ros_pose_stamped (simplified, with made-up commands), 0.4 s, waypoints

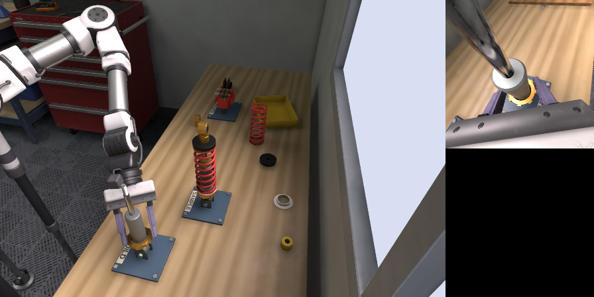R 613 -249 87, 14 -69 -71, -98 -20 0, 56. Base. Camera 765 -669 678, 8 77 -63, 99 -11 0
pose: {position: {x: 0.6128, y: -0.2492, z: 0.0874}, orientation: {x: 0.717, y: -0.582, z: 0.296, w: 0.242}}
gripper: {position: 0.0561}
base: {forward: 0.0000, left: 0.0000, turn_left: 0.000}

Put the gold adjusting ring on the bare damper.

pose: {position: {x: 0.6128, y: -0.2493, z: 0.0874}, orientation: {x: 0.717, y: -0.582, z: 0.297, w: 0.243}}
gripper: {position: 0.0681}
base: {forward: 0.0001, left: -0.0001, turn_left: -0.001}
